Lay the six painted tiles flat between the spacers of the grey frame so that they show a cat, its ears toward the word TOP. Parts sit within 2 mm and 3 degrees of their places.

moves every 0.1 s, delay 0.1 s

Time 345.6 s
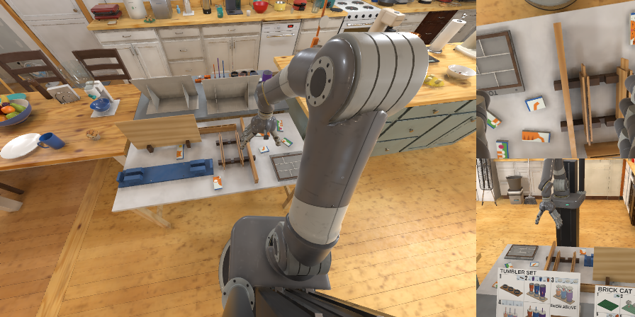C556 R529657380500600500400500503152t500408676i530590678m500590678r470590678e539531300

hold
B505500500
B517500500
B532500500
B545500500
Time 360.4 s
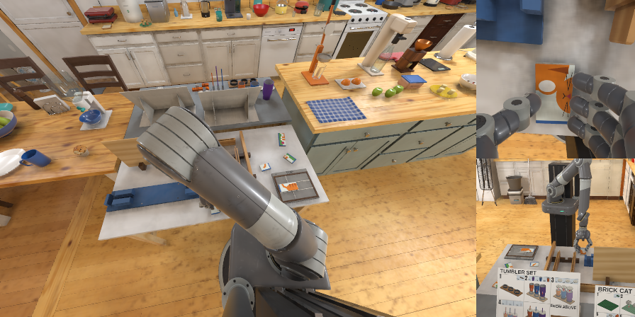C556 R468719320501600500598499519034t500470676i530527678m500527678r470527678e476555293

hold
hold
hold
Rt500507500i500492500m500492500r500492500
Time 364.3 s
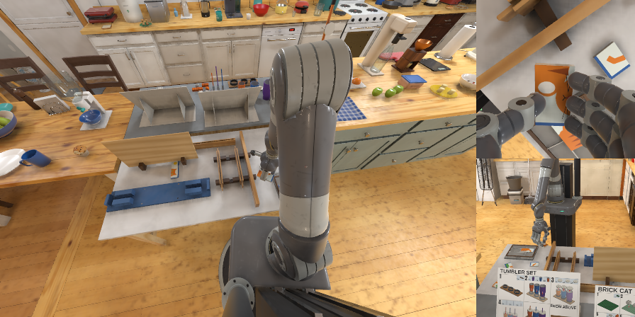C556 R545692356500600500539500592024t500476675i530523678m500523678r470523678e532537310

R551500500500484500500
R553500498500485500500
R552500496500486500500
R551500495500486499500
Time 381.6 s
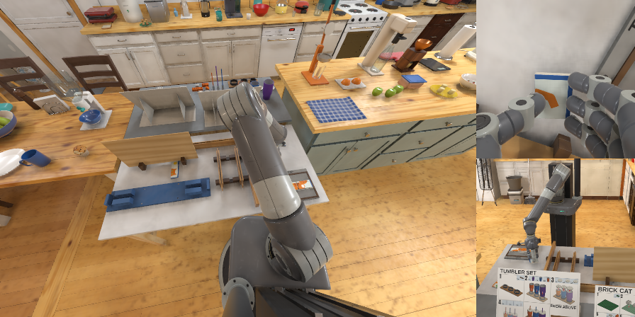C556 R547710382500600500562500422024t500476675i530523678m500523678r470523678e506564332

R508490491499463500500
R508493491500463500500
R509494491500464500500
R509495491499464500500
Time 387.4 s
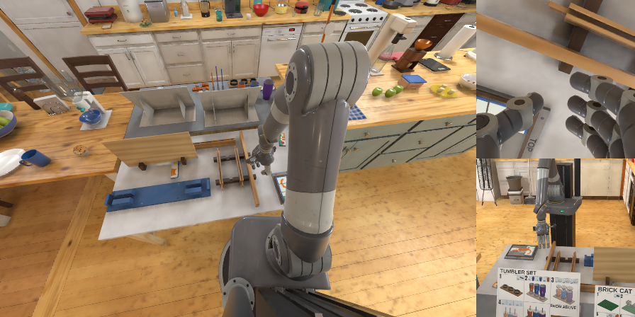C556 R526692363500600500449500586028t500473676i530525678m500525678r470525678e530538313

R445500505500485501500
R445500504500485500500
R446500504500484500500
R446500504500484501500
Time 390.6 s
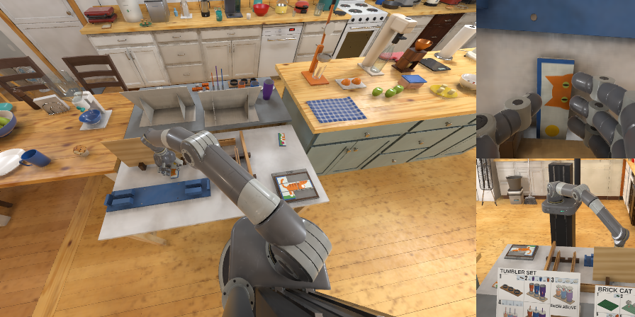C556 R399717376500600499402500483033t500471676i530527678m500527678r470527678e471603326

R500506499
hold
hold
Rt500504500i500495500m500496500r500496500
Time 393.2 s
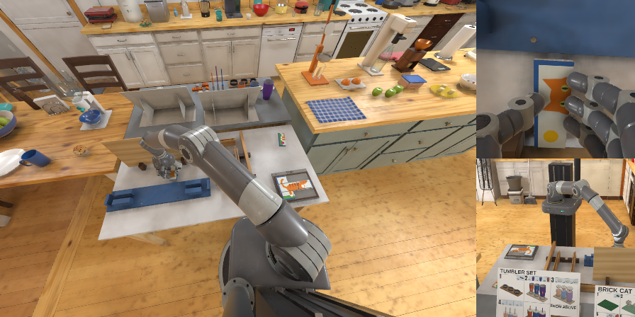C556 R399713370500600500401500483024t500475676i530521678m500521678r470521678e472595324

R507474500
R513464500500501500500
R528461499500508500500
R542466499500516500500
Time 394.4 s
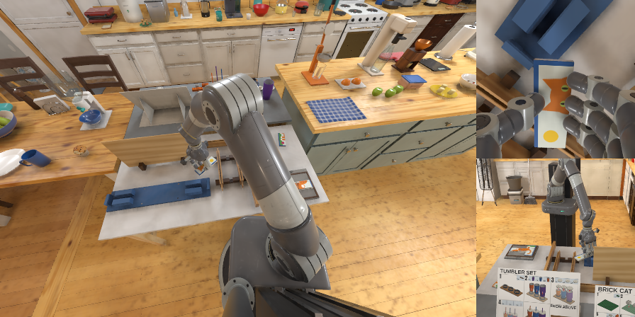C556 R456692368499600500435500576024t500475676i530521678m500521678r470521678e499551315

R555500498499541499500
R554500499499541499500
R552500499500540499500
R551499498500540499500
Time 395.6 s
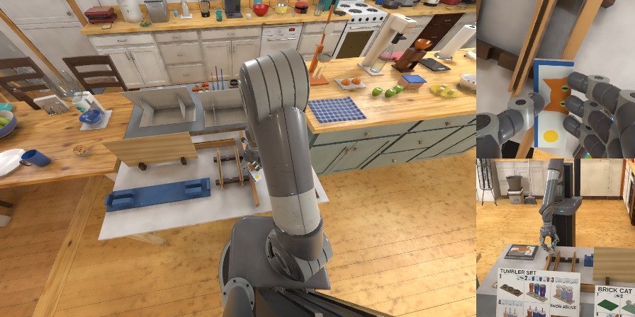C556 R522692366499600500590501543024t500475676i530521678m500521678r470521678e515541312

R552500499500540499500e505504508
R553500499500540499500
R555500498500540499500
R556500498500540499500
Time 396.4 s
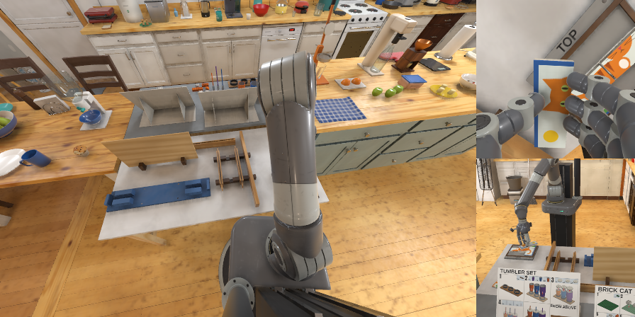C556 R571693365500600500570500429024t500475676i530521678m500521678r470521678e524546322

R556512498500532499500
R550522498500528500500
R535531499500523500500
R520534499500517499500
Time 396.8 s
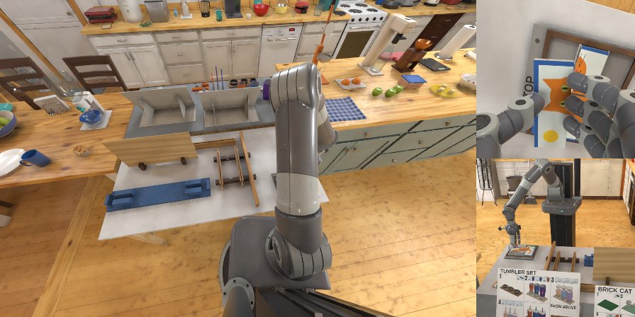C556 R595702364499600499526499404024t500475676i530521678m500521678r470521678e535560337

R508527499500510499500
R501517500501504499500
R499508500
hold
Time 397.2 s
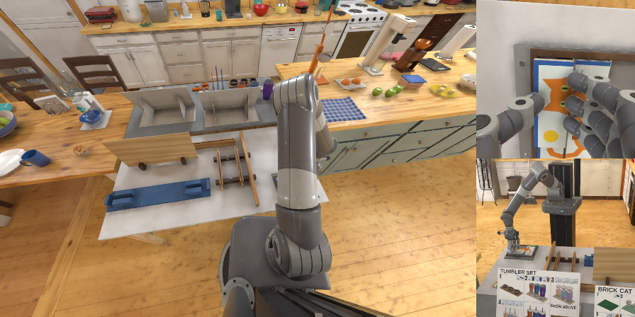C556 R597711364500600499517499401024t500475676i530521678m500521678r470521678e538566341

R499499500500500500500
hold
hold
R500503500498500501500
R499506500496501501500
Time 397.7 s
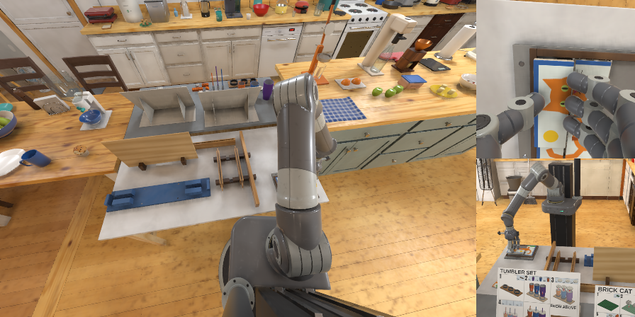C556 R597711364500600499517499401024t500475676i530521678m500521678r470521678e538567342

R500507500495501501500
R500506501495500501500
R500504500
R500503501
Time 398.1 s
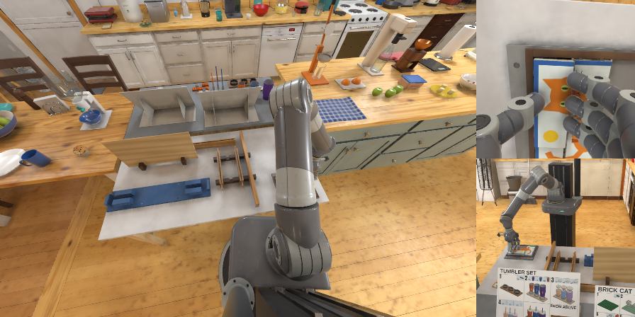C556 R597714364499600492516492402024t500475676i530521678m500521678r470521678e536572345

R501502501
R502501503
R501501502503500500500
R501501500505500499500
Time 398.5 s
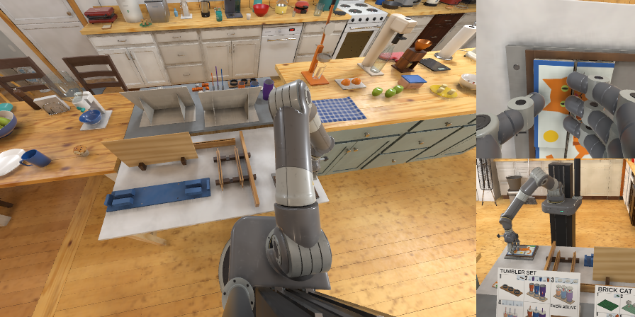C556 R598715364498600492516493402024t500475676i530522678m500522678r470522679e538572345

R501502499506500499500
R501502499505500499500
R501501499503500499500
hold
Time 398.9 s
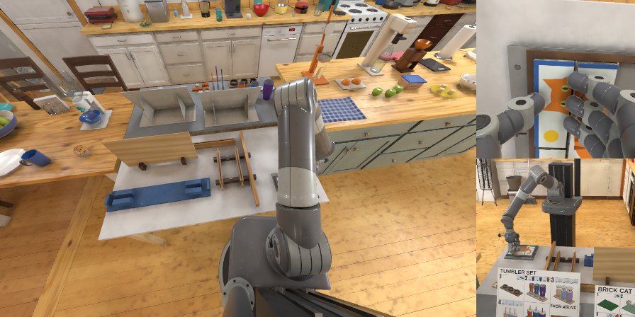C556 R597716364499600499516500401024t500475676i530522678m500522678r470522679e540569344

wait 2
R500500500t500509497i500496498m500495498r500495498
Rt500503499i500500499m500500499r500500499
R500499499t500499500i500503500m500503500r500503500
R500498499t500498500r500503500
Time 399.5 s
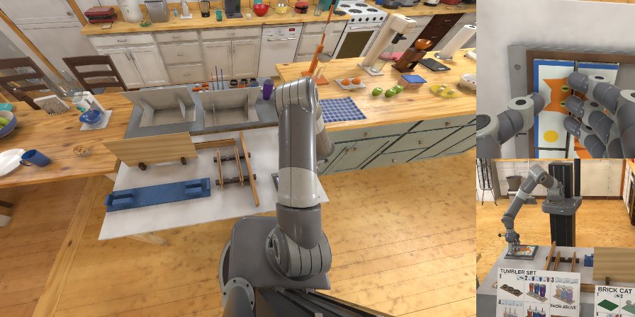C556 R597716364500600500516500401024t500475676i530522678m500522678r470522678e540569343

R500497500r500503500
R500493501
R499487504500499500500
R497480513500495500500
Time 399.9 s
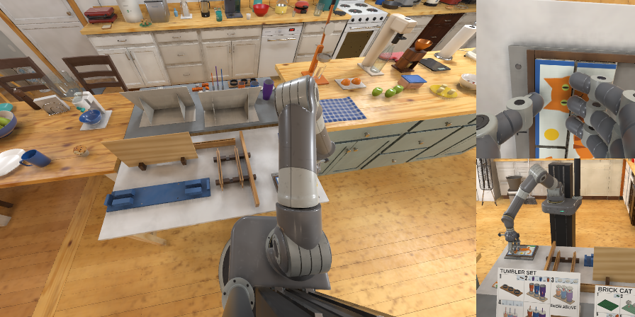C556 R597713364500600500516500401028t500473676i530524678m500524678r470525678e539567342

R495475525500490500500
R493479541500483500500
R491488552500477500500
R490495557500473500500
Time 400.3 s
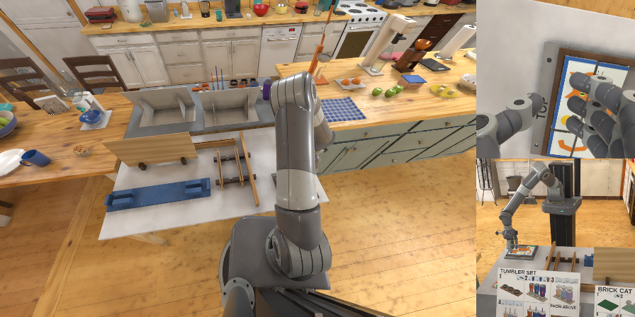C556 R595704378500600501536501407028t500473676i530524678m500524678r470525678e535566342

R489498557500471500500
R489500557500469500500
R490500558501468500500
R490500558501468501500
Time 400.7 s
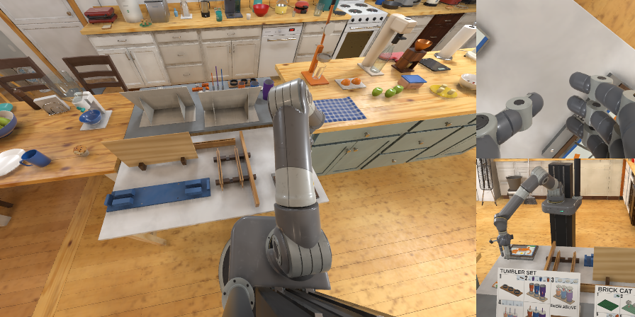C556 R590703403500600499574499433028t500473676i530524678m500524678r470525678e538575347

R489500557501469501500
R490501555501473500500
R490502551501477500500
R492505544501482500500
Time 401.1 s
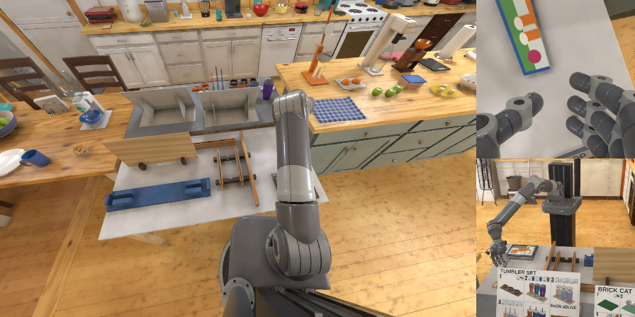C556 R586703425500600499594500467028t500473676i530524678m500524678r470525678e542586352

R493508538502486501500
R495510530502490501500
R497511517501495500500
R499511507501498500500
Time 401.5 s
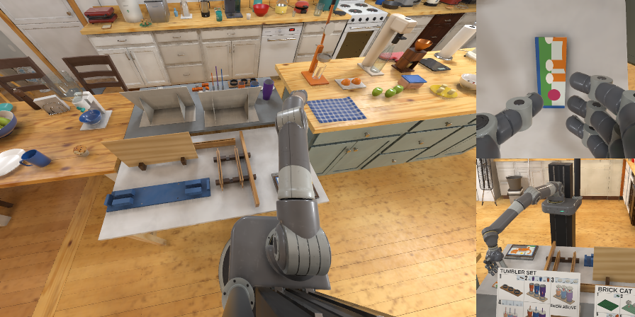C556 R582707443500600499600500491028t500473676i530524678m500524678r470525678e550607356

hold
hold
hold
hold
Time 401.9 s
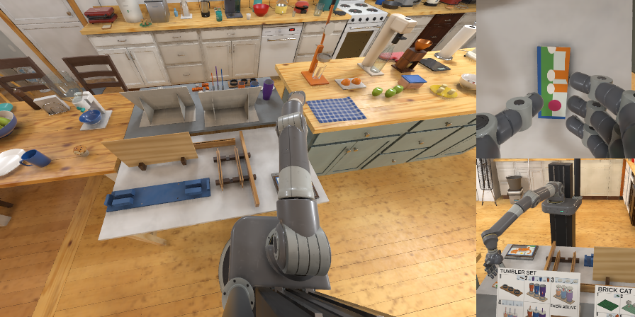C556 R582709444500600500600500492028t500473676i530524678m500524678r470525678e550608357

R499512501500499500500t500497500i500503500m500503500r500502500
R498523501500498500500
R499523500
R500514500t500499500
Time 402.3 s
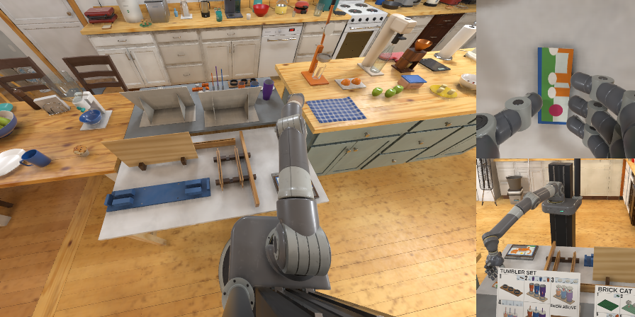C556 R582716444500600499600500494033t500471676i530527678m500527678r470527678e551614357

R500508500
R500507500
hold
hold
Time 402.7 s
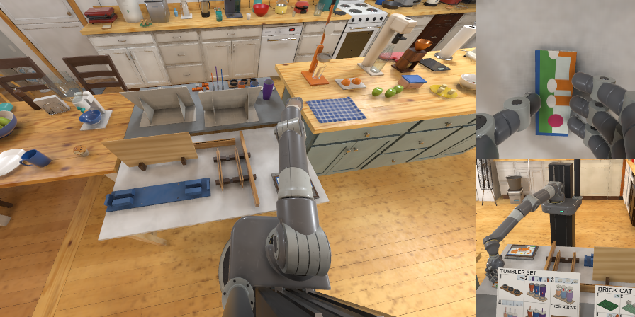C556 R582719444500600500600500494034t500470676i530527678m500527678r470527678e552616357

hold
hold
Rt500508500i500492500m500491500r500495500
Rt500510500i500490500m500490500
Rt500505500i500495500m500495500r500495500
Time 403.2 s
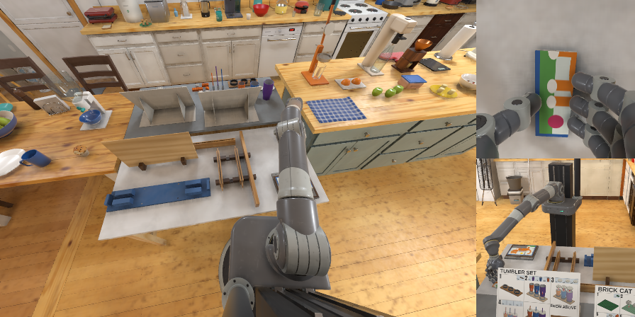C556 R582719444500600500600500494028t500473676i530524678m500524678r470525678e552616357

Rt500505500i500495500m500494500r500494500
Rt500501499i500499499m500498499r500495500
R499502500500500500500t500505498i500497499m500497499r500499499
Rt500509497i500495498m500495498r500497498
Rt500514495i500493497m500493497r500494497
Rm500492497r500494498
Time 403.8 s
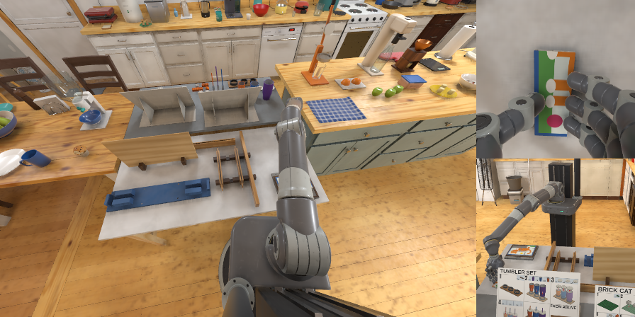C556 R582719445500600500600500493023t500475676i530522678m500522678r470522678e551615357

hold
Ri500492498
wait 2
R499496499
R500488497500499500500
R502475490500495500500
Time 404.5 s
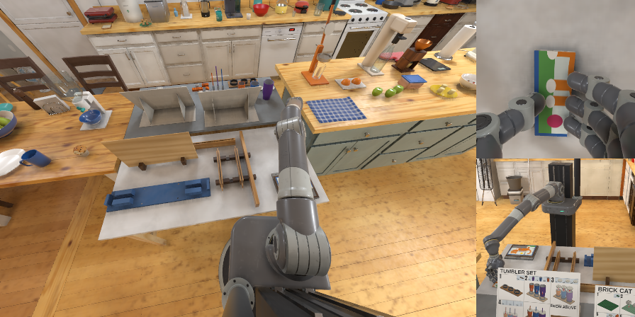C556 R582717444500600500600500494023t500475676i530522679m500522678r470522678e550612357

R503467481500490500500
R504471470500486500500
R506480462500483500500
R507487455499480500500
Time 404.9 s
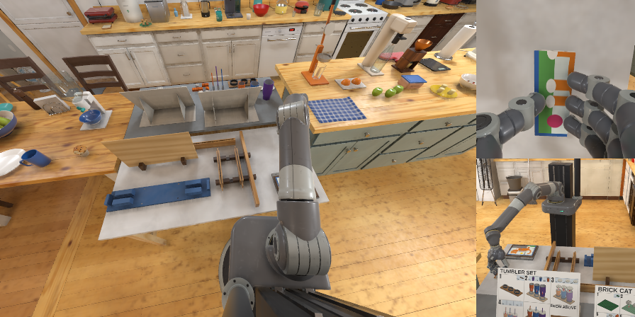C556 R583706434500600501599500511023t500475676i530522679m500522678r470522678e547595354

R508493447499476500500
R509497442499471500500
R509499441499469500500
R509500441499468500500
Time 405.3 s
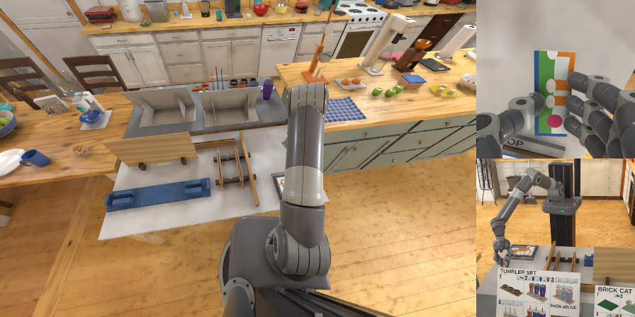C556 R587704407500600501584499554023t500475676i530522679m500522678r470522678e551569343

R509500441499467500500
R509499442499467500500
R510499441499467500500
R509500442499468500500
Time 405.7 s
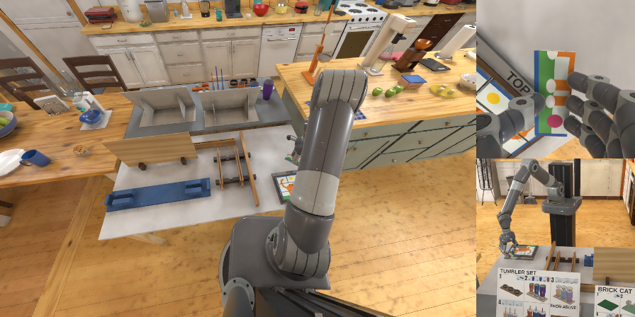C556 R591704385500600501552499585023t500475676i530522679m500522678r470522678e558558333

R509500441499469500500
R509500442499471500500
R509502442499474500500
R509505445499478500500
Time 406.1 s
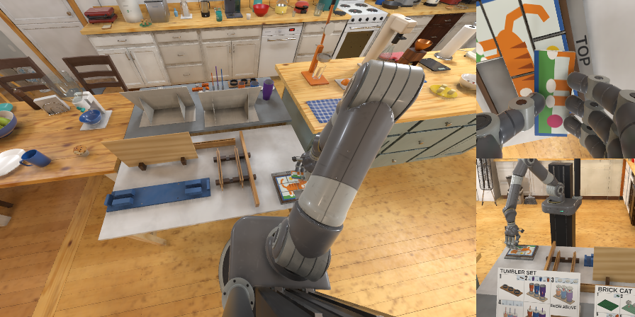C556 R595704359500600501508499600023t500475676i530522679m500522678r470522678e569548320

R507510453499483500500
R505513466499489500500
R503514483499495500500
R501511494499498500500
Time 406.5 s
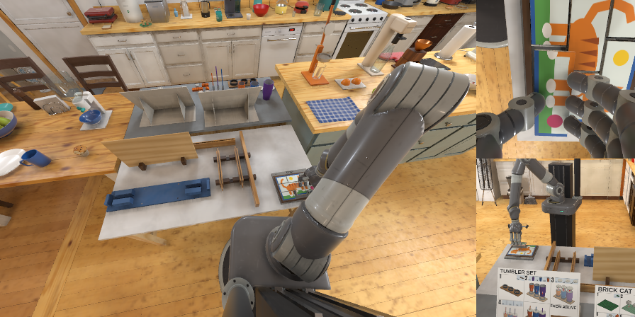C556 R598709340500600501485499599023t500475676i530522679m500522678r470522678e577546312

hold
hold
hold
hold
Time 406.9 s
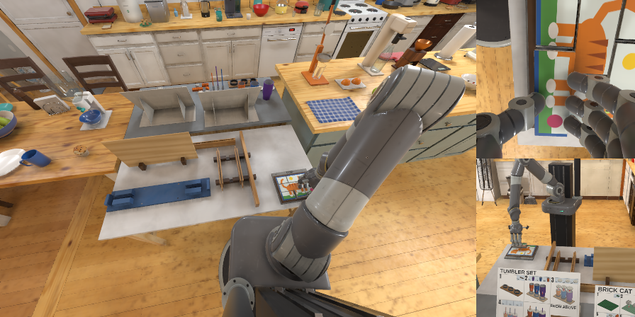C556 R598711340500600500484500599023t500475676i530522679m500522678r470522678e579548314

R500503499503500500500
R500507498505501500500
R501507497505501499500
R500505499504500499500
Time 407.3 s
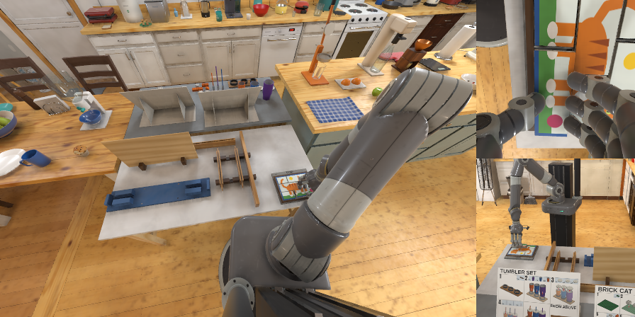C556 R598713339501600506484495599023t500475676i530522679m500522678r470522678e583549312

R499504500503500500500
R500503499
R499502498
R497501497
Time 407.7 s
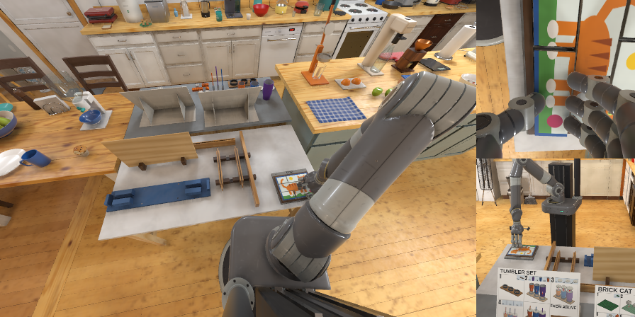C556 R598715339501600508484492598023t500475676i530522679m500522678r470522678e585550311

R498501498497500500500
R500502500495500501500
R500503501494500501500
R500503502495500501500
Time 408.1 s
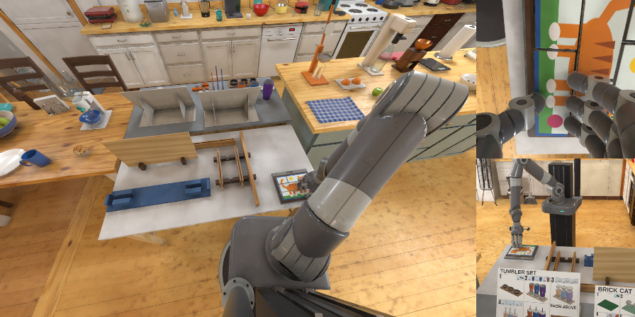C556 R598716339500600503484497599023t500475676i530522679m500522679r470522678e583551315

hold
R500501500499500500500
hold
hold
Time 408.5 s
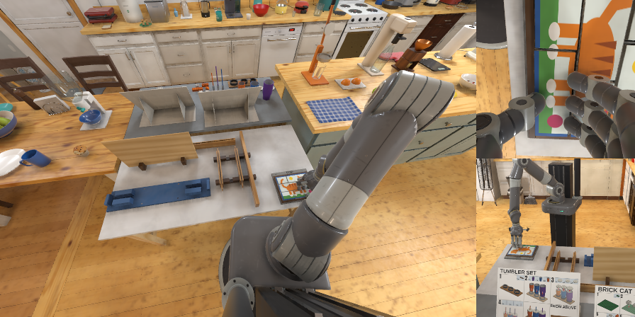C556 R598716339500600500484500599023t500475676i530522679m500522679r470522678e582552317

R500501500t500512496i500493498m500493498r500494498
Rt500506498i500497499m500497499r500498499
R501500501t500500499i500501499m500501499r500501499
Rt500498500i500503500m500503500r500502500
R500499500t500497499i500503499r500503500
R500497500t500497500i500503500m500502500r500502500
